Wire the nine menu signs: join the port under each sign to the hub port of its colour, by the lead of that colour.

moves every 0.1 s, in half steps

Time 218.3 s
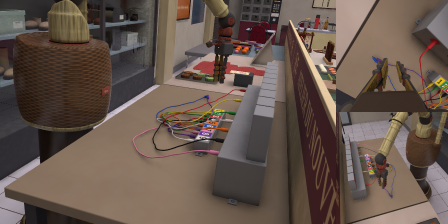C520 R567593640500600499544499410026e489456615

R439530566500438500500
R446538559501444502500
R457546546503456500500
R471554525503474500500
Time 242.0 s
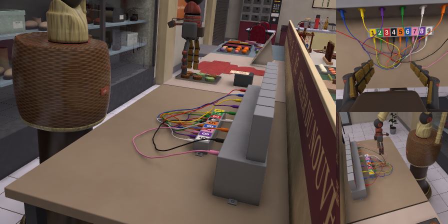C520 R523566559501600500469500405116e455417572

R497496500
hold
hold
hold
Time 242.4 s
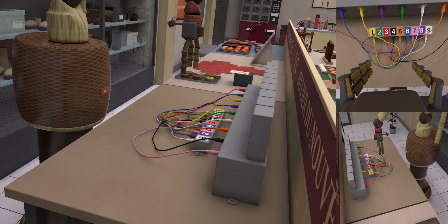C520 R522566559500600500469500405120e454417572

hold
hold
hold
hold
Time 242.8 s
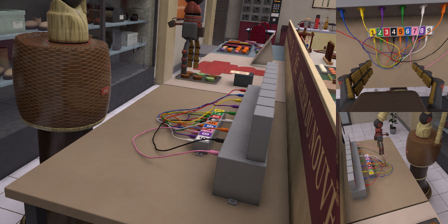C520 R523566559500600500469500405120e454417572

hold
hold
hold
hold
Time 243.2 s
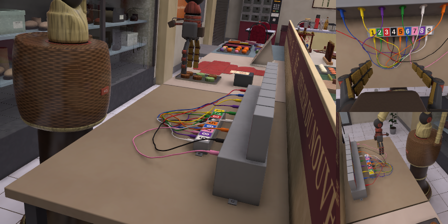C520 R523566559500600500469500405120e454417572

done
